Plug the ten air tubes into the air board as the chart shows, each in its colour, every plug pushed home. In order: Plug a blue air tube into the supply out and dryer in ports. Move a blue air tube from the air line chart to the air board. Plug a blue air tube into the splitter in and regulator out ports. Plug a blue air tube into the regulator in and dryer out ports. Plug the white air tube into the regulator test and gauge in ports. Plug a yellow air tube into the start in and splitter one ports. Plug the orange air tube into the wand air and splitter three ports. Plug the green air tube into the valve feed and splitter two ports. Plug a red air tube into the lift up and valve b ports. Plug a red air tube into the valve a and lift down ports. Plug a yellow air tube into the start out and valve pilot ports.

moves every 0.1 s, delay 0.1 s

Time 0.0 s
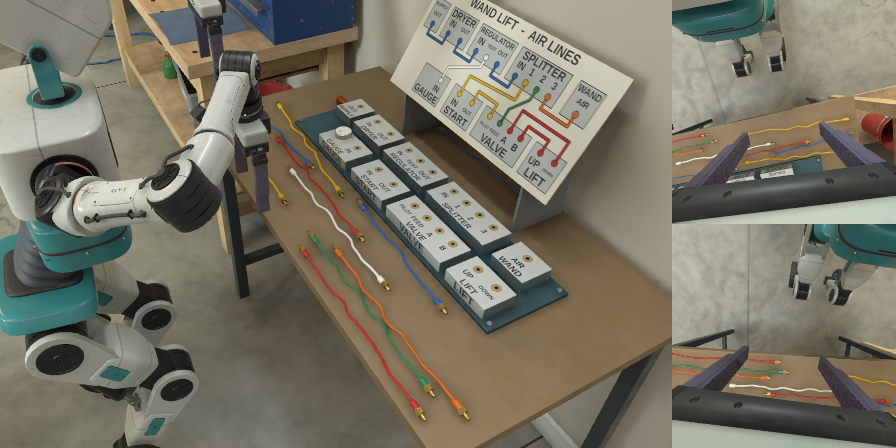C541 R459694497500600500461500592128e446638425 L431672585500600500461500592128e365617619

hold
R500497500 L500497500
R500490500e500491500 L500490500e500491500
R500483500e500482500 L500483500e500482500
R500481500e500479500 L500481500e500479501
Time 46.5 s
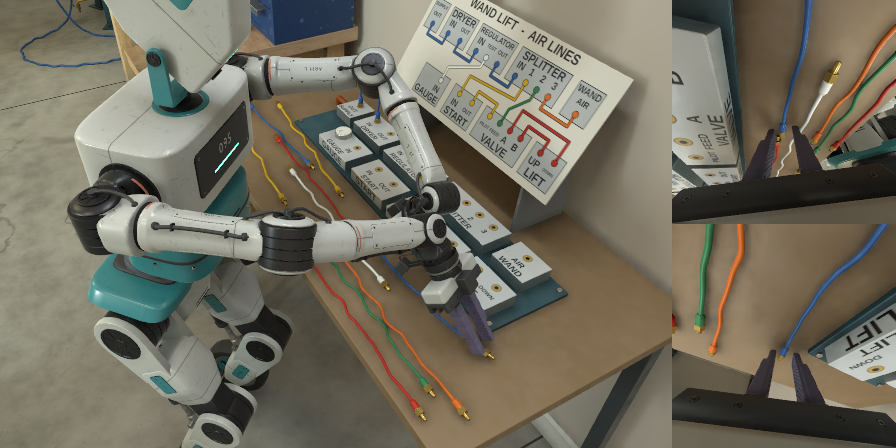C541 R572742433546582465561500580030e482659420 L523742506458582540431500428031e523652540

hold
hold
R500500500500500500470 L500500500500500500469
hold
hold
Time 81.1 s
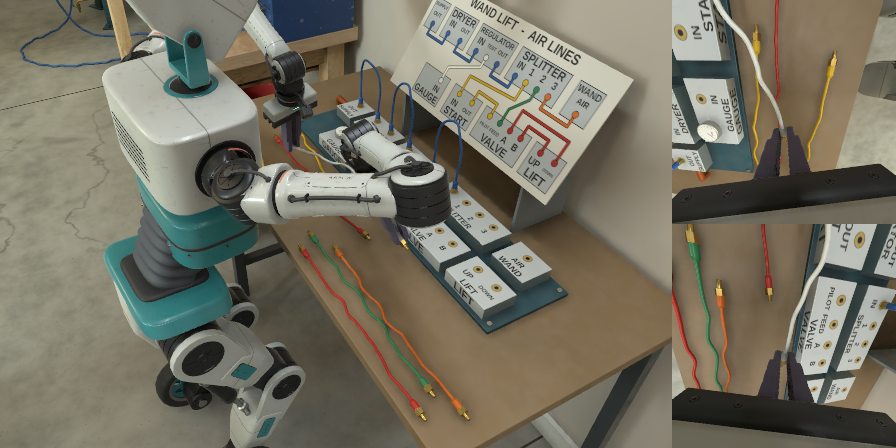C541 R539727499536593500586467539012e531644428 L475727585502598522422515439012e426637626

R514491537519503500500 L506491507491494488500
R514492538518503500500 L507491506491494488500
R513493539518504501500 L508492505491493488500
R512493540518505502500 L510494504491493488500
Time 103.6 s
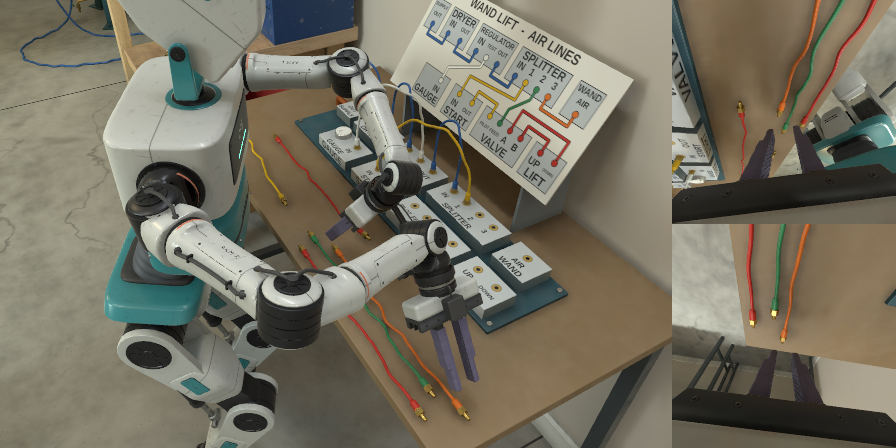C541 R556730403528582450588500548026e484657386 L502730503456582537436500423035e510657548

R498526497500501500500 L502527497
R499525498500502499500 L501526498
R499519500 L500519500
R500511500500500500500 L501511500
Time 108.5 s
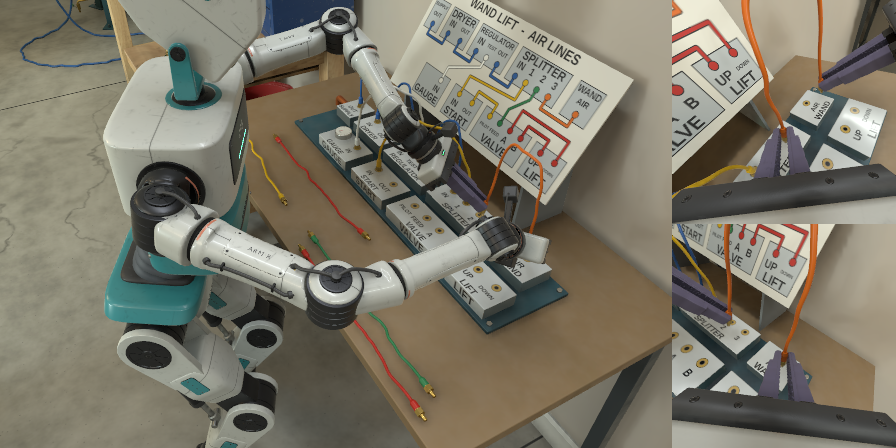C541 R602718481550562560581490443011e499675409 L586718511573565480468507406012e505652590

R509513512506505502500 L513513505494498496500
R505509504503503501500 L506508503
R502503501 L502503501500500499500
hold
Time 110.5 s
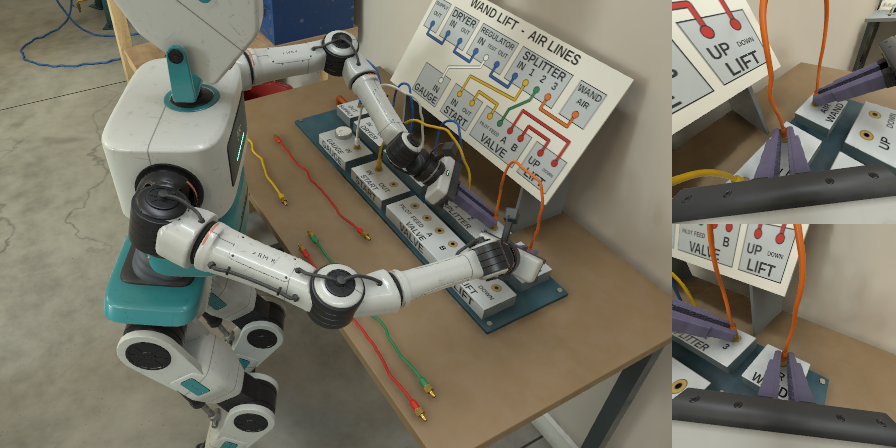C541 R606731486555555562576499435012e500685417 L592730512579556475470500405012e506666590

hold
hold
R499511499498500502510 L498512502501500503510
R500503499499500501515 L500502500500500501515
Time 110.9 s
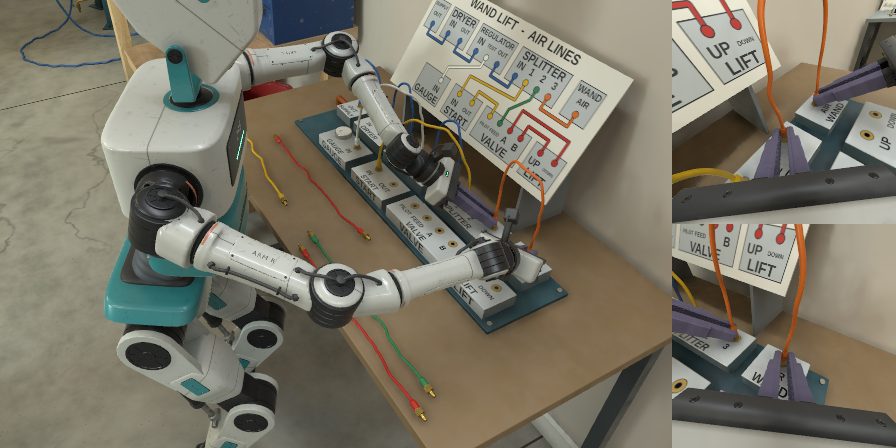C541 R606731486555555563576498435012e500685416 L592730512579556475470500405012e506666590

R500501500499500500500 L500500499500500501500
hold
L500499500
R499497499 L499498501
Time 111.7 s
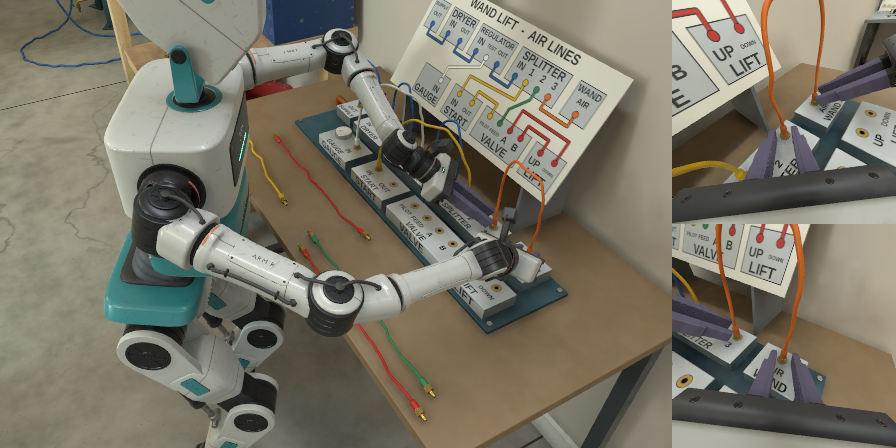C541 R603728484555556562576497435027e498683410 L589727513579556475470500405027e504665593

R478489480486492502500 L471490495509505511500
R479493478485491502500 L469493496510506513500
R480495476484491502500 L467495499510506513500
R481496473483491503500 L466496501510506513500
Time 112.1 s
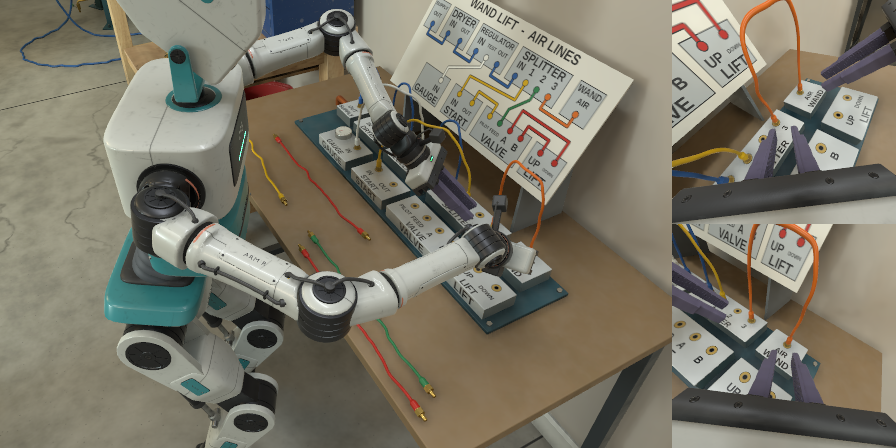C541 R593723474546570554583486446027e495671401 L575722511566572478461508408027e503650593

R483497471484491503500 L464497504510506513500e496478496
R484498469484491502500 L463498506510506513500
R484499469484491502500 L462499507510506513500
R484499469484492502500 L462500507510506513500
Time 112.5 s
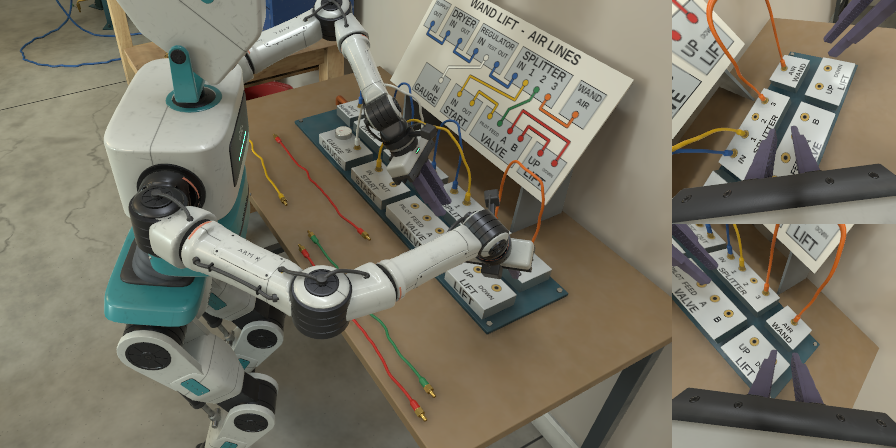C541 R586722463538582542589479460027e494666398 L561721513552584484453513413027e502643592

R484500468483492503500 L462500507510506513500
R484500468483492503500 L462500507510506513500
R485501468484491502500 L462501508511506513500e500489492
R485501469484491502500 L462501507511506513500e501490489
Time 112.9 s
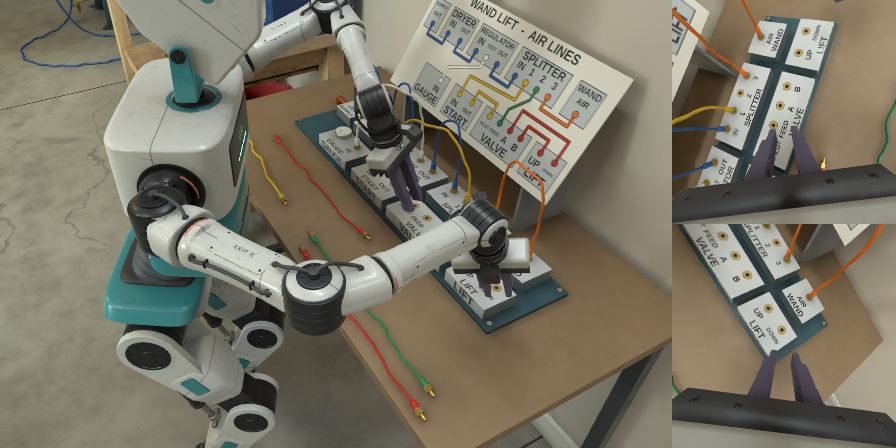C541 R578721447530593523595474480027e491660395 L542721518533594495441516421027e501638590

R484501469484492502500 L461501507510506513500e501493490
R484501469484492502500 L461502507510506513500
R483502470483491503500 L463502506510506512500
R482502472483492503500 L464502504510506513500
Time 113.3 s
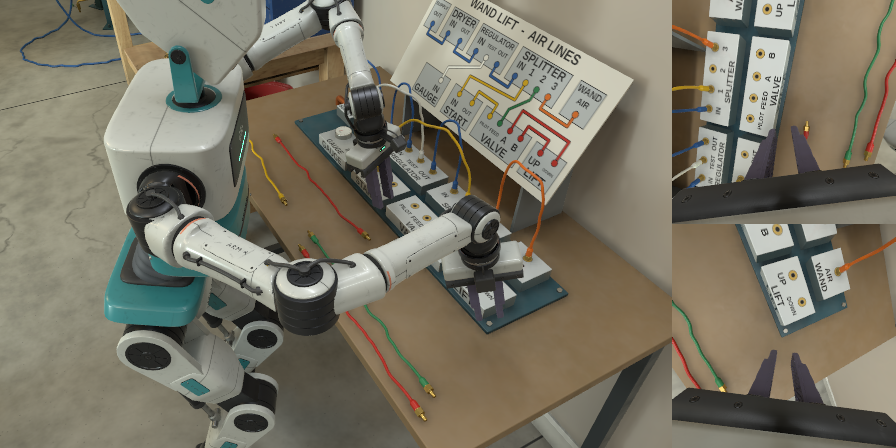C541 R570722433525597503597475499027e489656392 L525721521515599508431517430027e501635586

R481502475484492502500 L465502501510506513500
R480502477484491502500e494492494 L466503498510506513500
R477503480484492502500e494490495 L468503495510506512500
R476503483484492502500 L470503493510506512500
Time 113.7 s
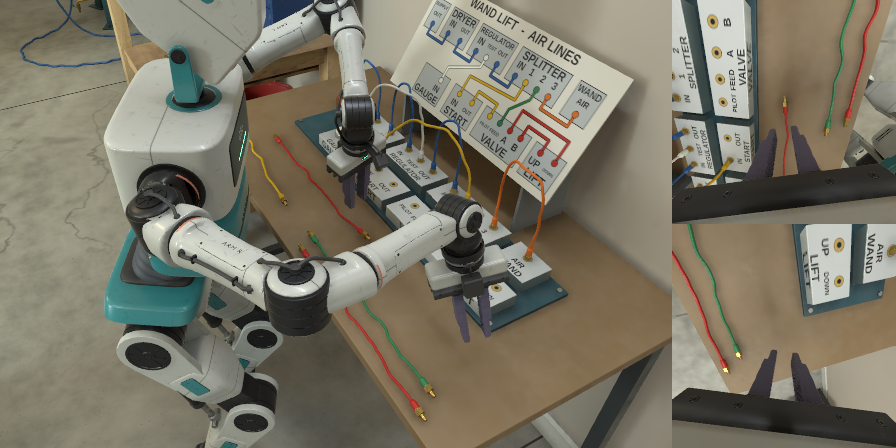C541 R562722423523596483596480518027e486653389 L510722521498597523422513439027e504636576

R474504485484492503500 L472504491510506513500
R473505487484492503500 L473504489510506513500
R473505488484492502500 L473505488510506512500
R474506489484492502500 L474506488509505512500
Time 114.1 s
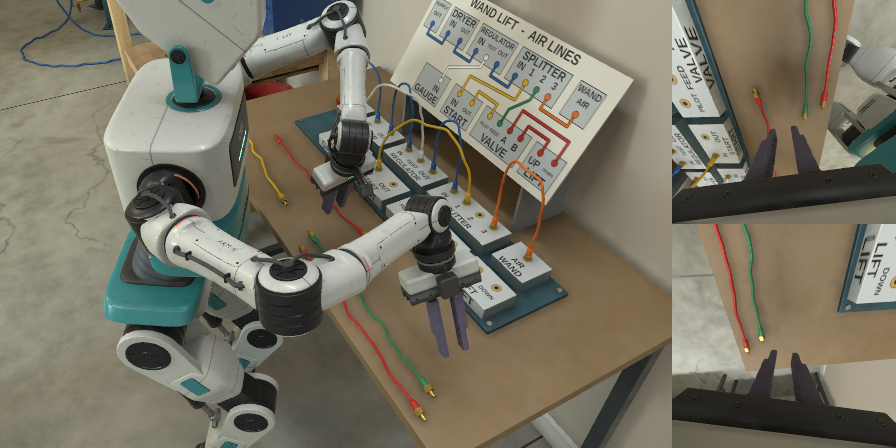C541 R550724417524590463594489534027e484651387 L498724517484591539415507448027e508640560

R478509491486493502500 L478509491508505511500
R484510494488494502500 L484511493507504508500
R491507496 L492507496504502504500
R497503499498499501500 L498502499
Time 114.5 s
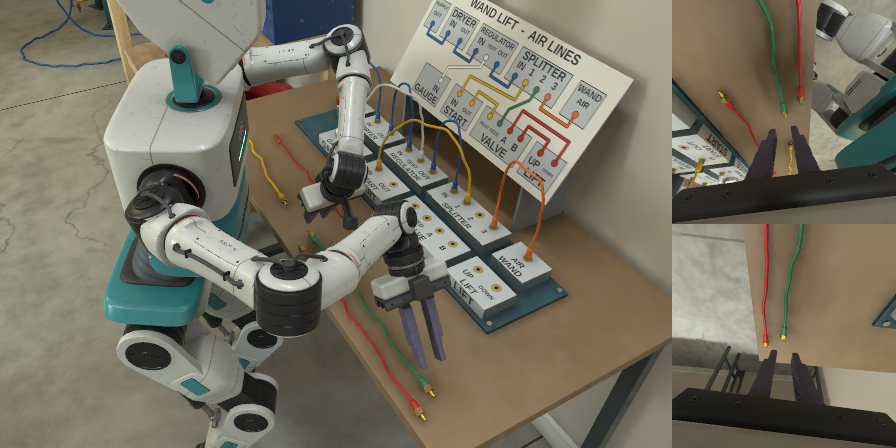C541 R542728413526582449590499544027e484652387 L489728514474582551411500455027e508646550

hold
hold
hold
hold
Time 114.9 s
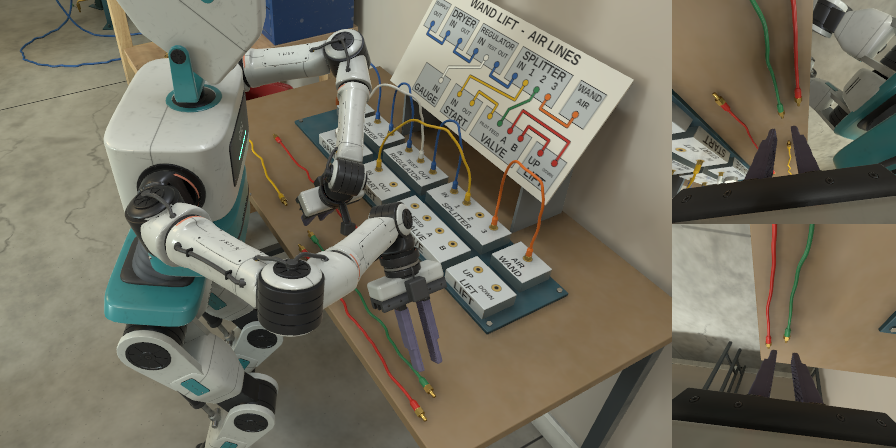C541 R541728413526582448590500545027e484652388 L489728514474582551411500455027e508646550

R501510500 L500510500
R501520501 L501521500
R501526501500499500500 L501527500500499501500
R501527500 L501527500
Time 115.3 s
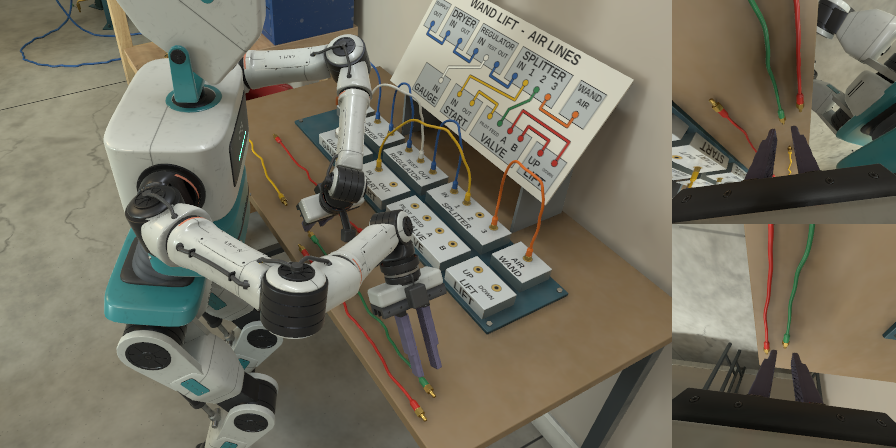C541 R542734413526582448589500545027e485654388 L489734514474582551411500454027e509649549

R501522500 L500522500e501511495
R500515500 L500516500e500505496
R500510501 L500510500
R500506500 L500505500
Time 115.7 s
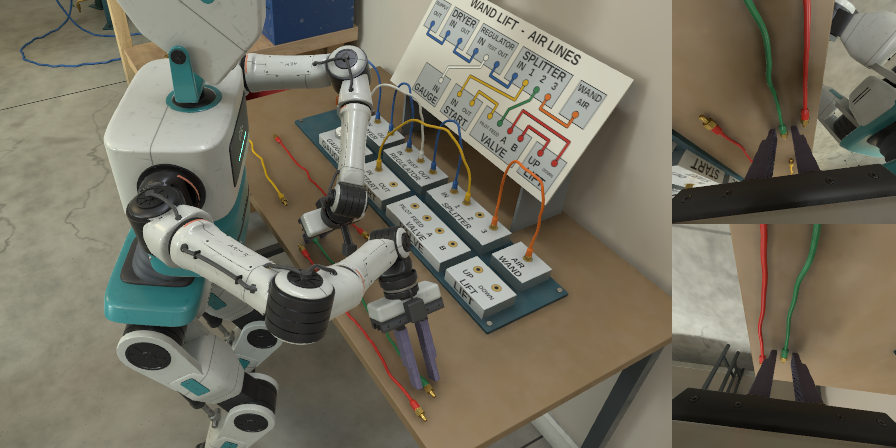C541 R542743413526582448589500545027e487659390 L489743514473582551411500454027e509655547

L500502500
hold
hold
R500500500500500500473 L500500500500500500473
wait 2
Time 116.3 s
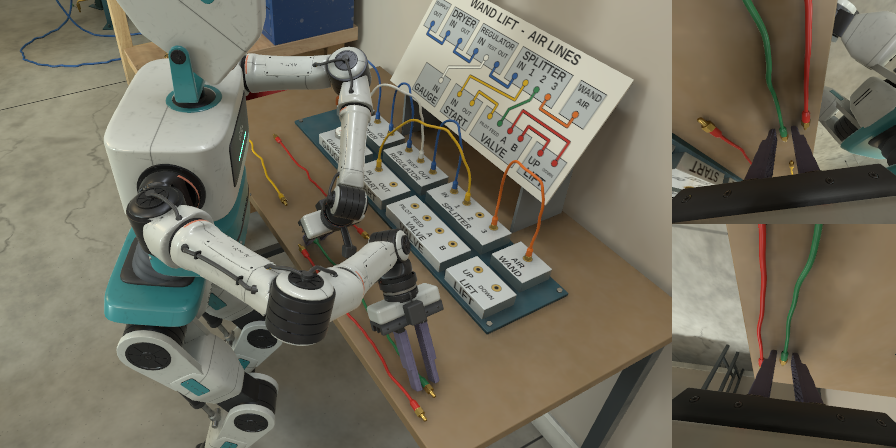C541 R542743413526582449589500545027e487659389 L489743514473582551411500454027e509655547

hold
hold
hold
hold
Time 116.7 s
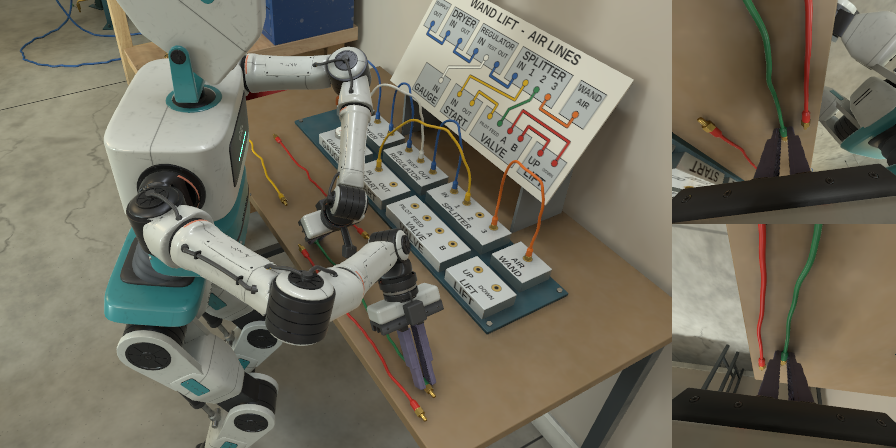C541 R542743413526582448589500545012e487659389 L489743514473582551411500454012e509655547

hold
R501492502504499500500 L500493501498499496500
R503484504508499500500 L501484502496499492500
R506479508513499501500 L502479504494498488500
R510479512515499501500 L504479506493496485500
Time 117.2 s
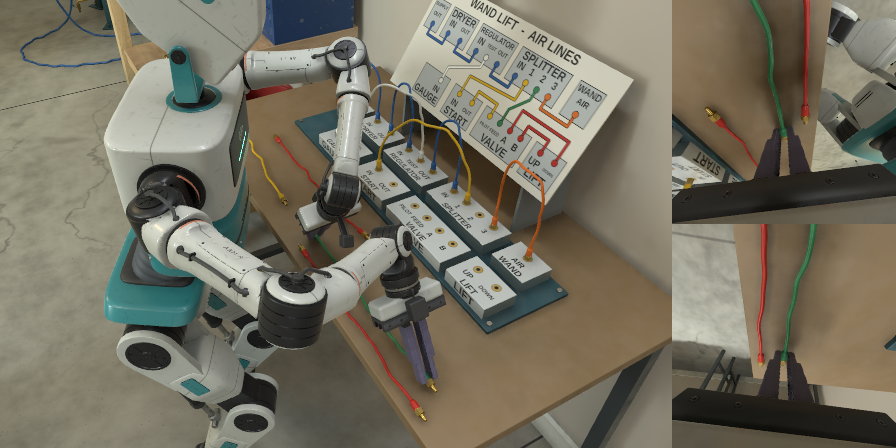C541 R543738415526587458589495546012e483657385 L489738515482587545412507452012e509647552

R513480517517499501500 L506481507493495484500
R514482521517499501500 L508482507493495483500
R515484524517499501500 L509484507493495483500
R515486526517500501500e500495501 L510486507493494484500
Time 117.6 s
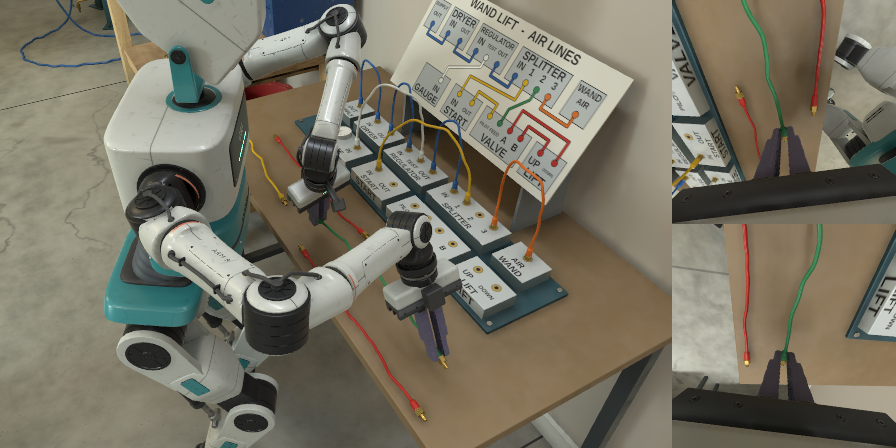C541 R548731422526594479588486545012e480655383 L492731517500594535419521445012e506637559

R515488527516501501500e503498503 L511488506493493485500
R514488529516501502500e505503504 L513488505493493484500
R513491530516501503500e507504506 L514489505493493484500
R513491531516501502500e508504507 L514491504493492485500
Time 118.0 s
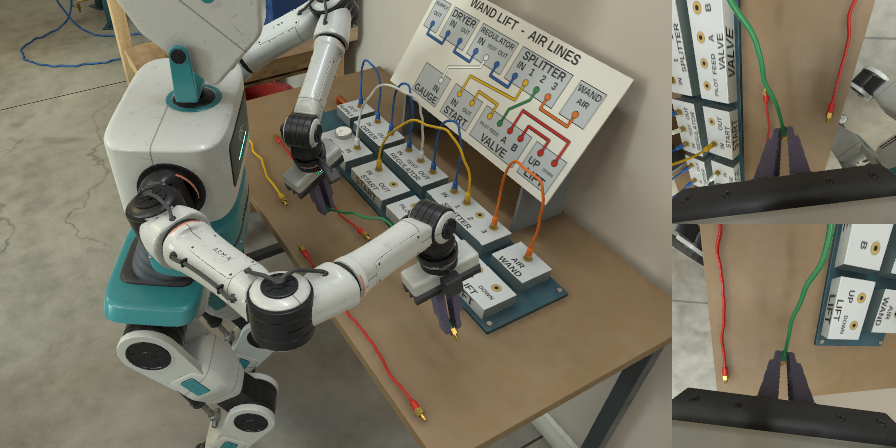C541 R556725436523597506589477538011e482655385 L498725520522594524433533433012e501626568

R512491532516502502500e508505507 L515491504493491485500
R511491533516502503500e508505508 L517491503493491485500
R510493533515503504500 L518492502493491485500
R509493534515503504500 L518493502493491485500
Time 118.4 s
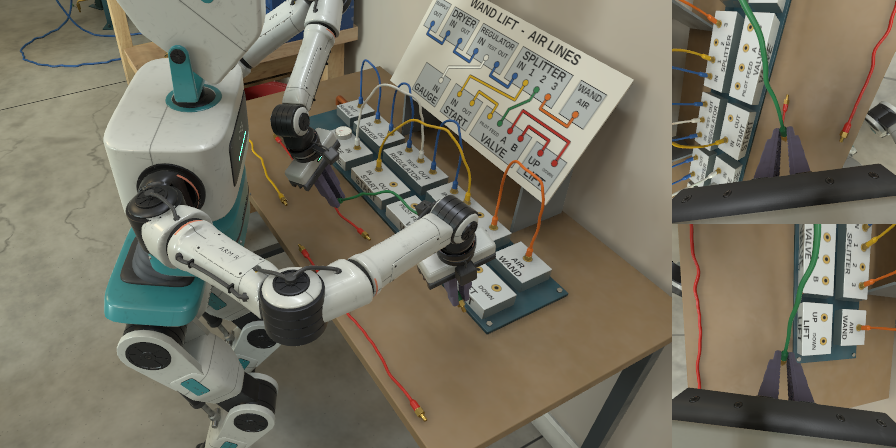C541 R560721449519595525591473531011e485657388 L504721521538591518449537422012e498622570

R508493535515503504500 L520493501493490485500
R507493535514504504500 L521493501493490486500
R506494536514504505500 L522493501492489487500
R506494537514504505500 L522494500492489487500
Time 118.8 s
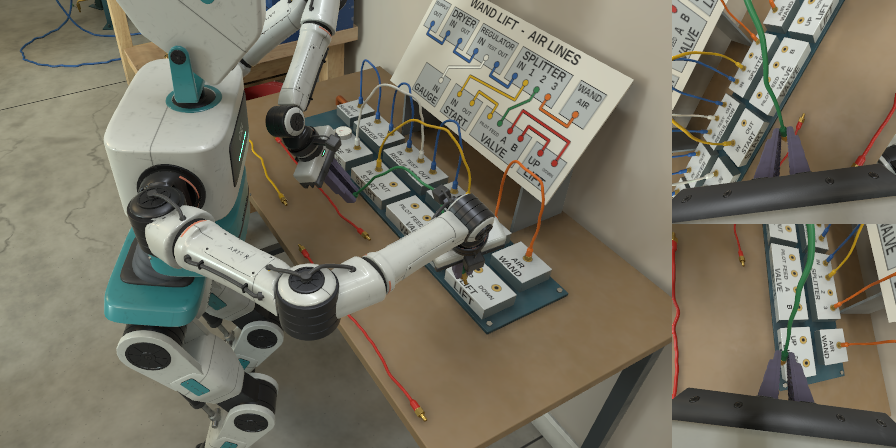C541 R564718464515588544595474520011e490660393 L513718521554583515470536412012e496619570

R504495537514504506500 L524495500492489487500
R503496537514504506500 L525495499492489487500
R502496537513505506500 L526496500491488487500
R500497536513505507500 L528496500491488488500e504505492
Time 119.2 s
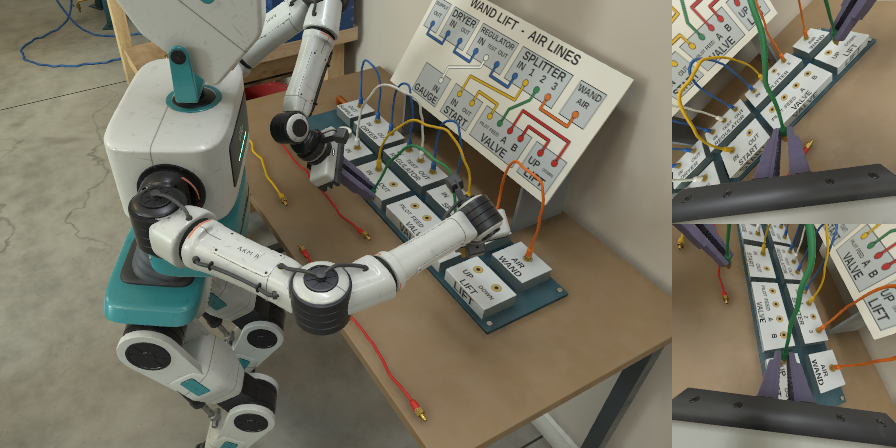C541 R566716480511578561598480509011e495665399 L524716521566573515492527404012e497620568

R499498536513505508500 L529498500491488488500e505506492
R499499536512505508500 L529499501491488488500e507509493
R500503532511505508500 L527502504491488489500e508512496
R502505527511505508500 L524505507491489490500e508513497
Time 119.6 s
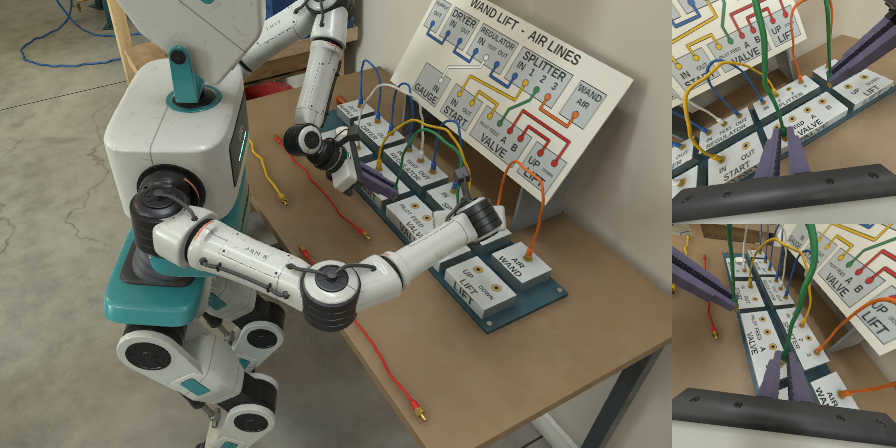C541 R566716498507566575600492497011e498672406 L538716522576562520517510402012e501625564

R503510519509504506500 L517510507492491492500
R503513512506503504500 L510513505495494495500
R502509505 L504509503498497497500
R501503501501500501500
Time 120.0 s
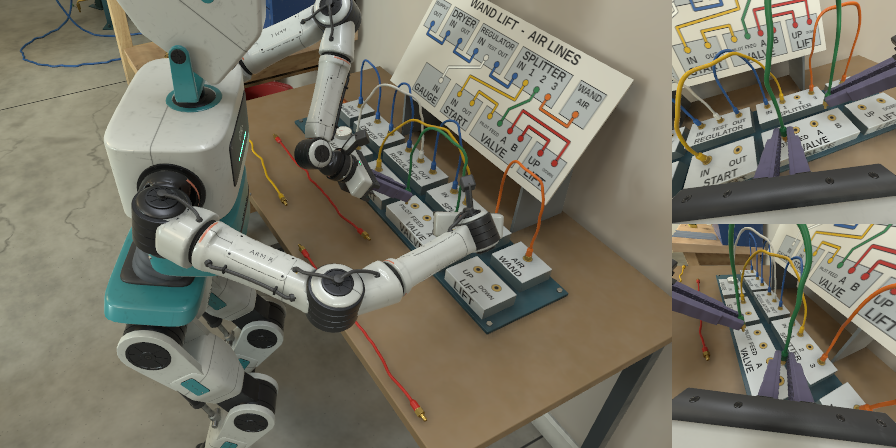C541 R568720504506558581600500492011e499678410 L543720524579557522527500404012e504631563

hold
R500500500500500500500
R500500500
R502498502500501500500 L501498500500503500500
R506495507499502500500 L504496499500507500500
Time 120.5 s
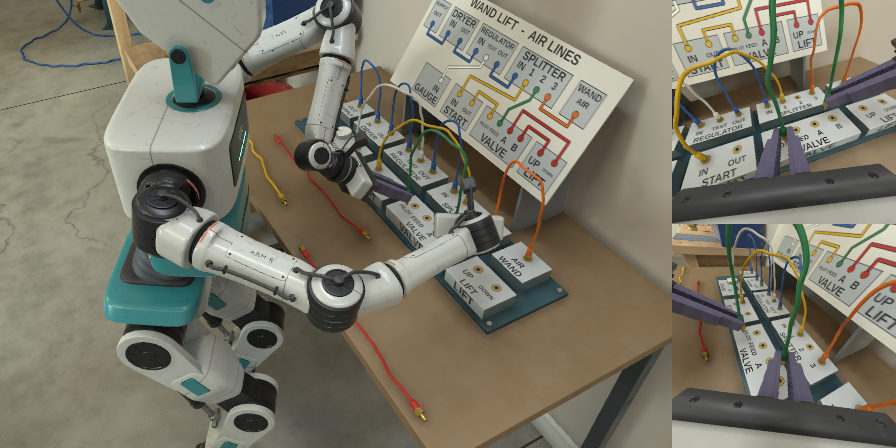C541 R568720504506558581600500492011e499678410 L543720524579557522527500404012e504631563

R511493512499504500500 L507494499499512501500
R515493515499506500500 L510493498499517501500
R516494518499506500500 L512496497500519500500
R518496518498506500500 L512499497500519500500e493509545
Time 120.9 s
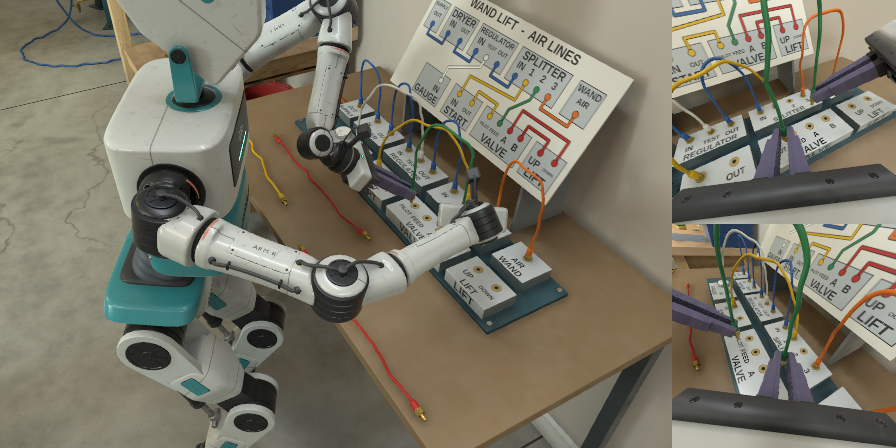C541 R572718508510559580599500487011e501676414 L546718523581558508510500400012e501628572

R518500518498506500500 L512502497500519501500e493521553
R518504518499506500500 L512506498500520501500e490527553
R517506518499506499500 L511508498499520500500e487530549
R517508517499506499500 L509510498499519500500e485530545
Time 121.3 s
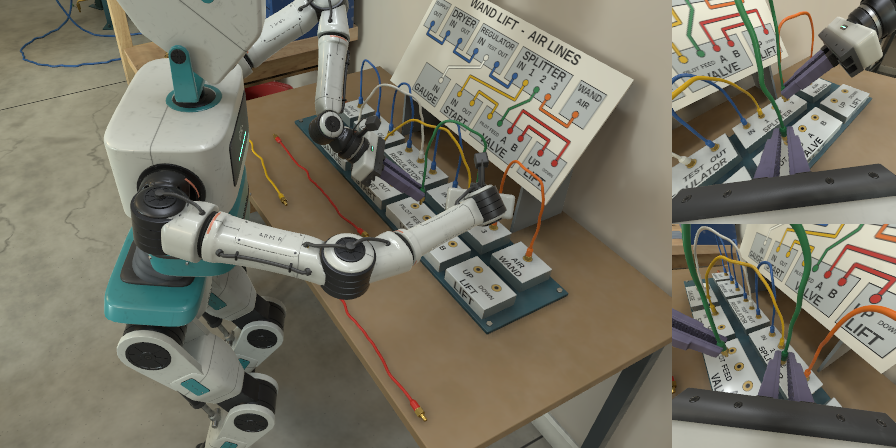C541 R581718517517561577597501477011e505674427 L552719522579559482477500403012e497638598

R514509515499506500500 L508509499500517500500e485527536
R511510511499505500500 L506508499500514500500e487522526
R507506506499503500500 L504505499499509500500e491514515
R503502502
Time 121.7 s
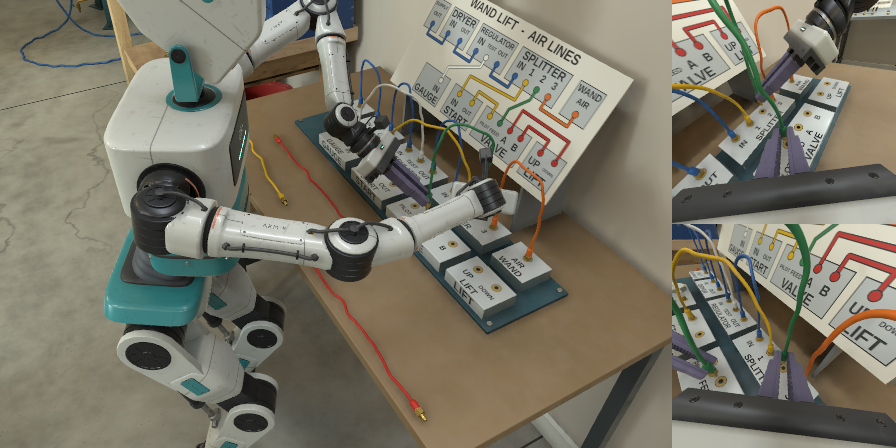C541 R586722523523562575595500470011e506675435 L555723521572559464455500411012e492647610

R501500500 L500500500500501500500
hold
hold
hold
R500502500501500499500 L498503497499500498500e499523508
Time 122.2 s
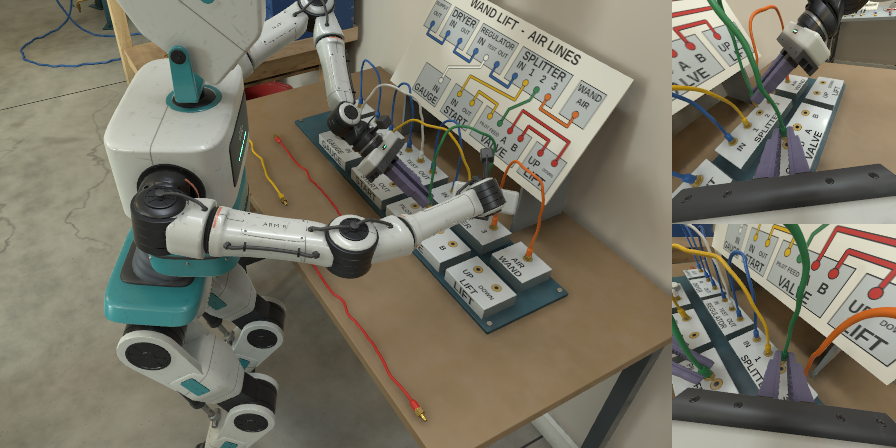C541 R587722523524562574595500470011e506675435 L555723521572558462453500412012e491647611

R499505499502500499500 L498506498499500496500e495544516
R500508499 L499508500e493547514
R500510500e499504501 L500509501e491542511
R499510501 L500510500499500499500e491539507
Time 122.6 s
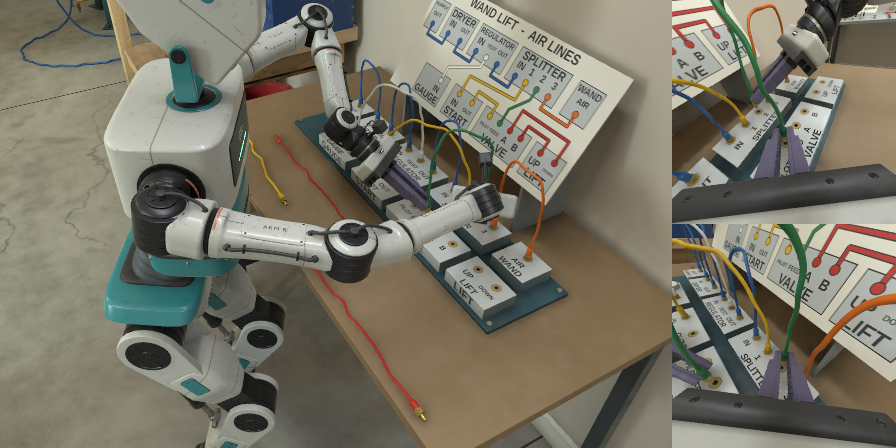C541 R587725523524561576595500470011e506677434 L555726520574556462454500411012e489665616

R500509500 L500510501e490535506
R500510499 L500509501500500500500e491531503
R500510500 L499512501e492525502
R499513499498500501500 L498515502501500503500e496515500
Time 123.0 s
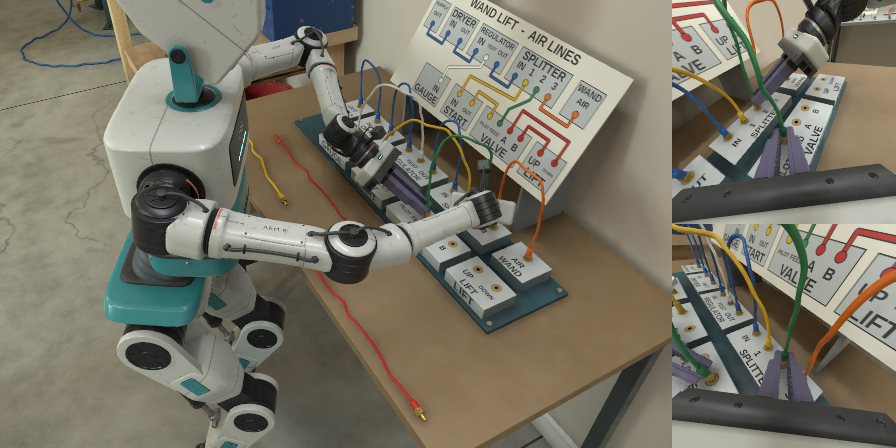C541 R587729523525561576595499470012e505679435 L555729521574555462454501411012e485678618

R499517499496500501500 L497518503501499504500
R499519499 L496522503502499506500
R499522498496499502500 L496525504
R499521498 L497526504502499507500
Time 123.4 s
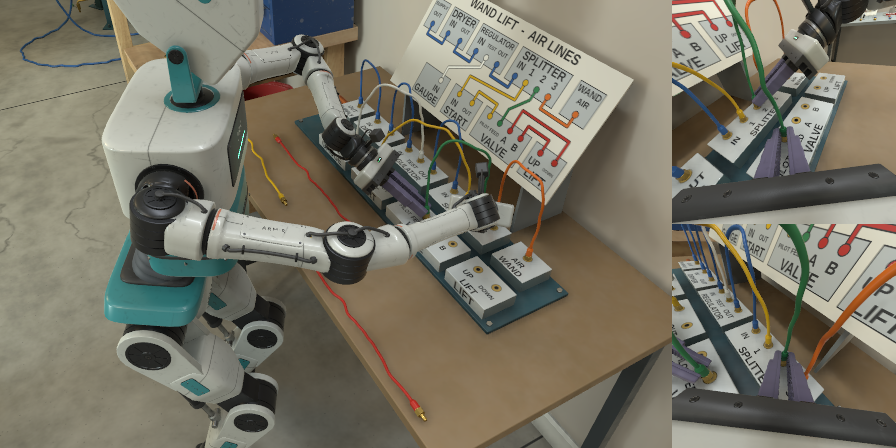C541 R587730523525561575595498469011e505680436 L555730521575554461454501411012e484680618

R499518498
hold
hold
hold
